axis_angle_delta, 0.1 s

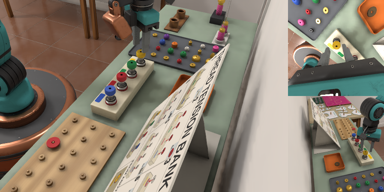R 594 272 106, -1 0 -100, 98 -22 -1, 39. Camera 1079 -226 536, -50 54 -68, 72 70 2

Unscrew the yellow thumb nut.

position: 0.1 0.0 -0.5; rotation: -0.24 -0.64 -0.73 0.7
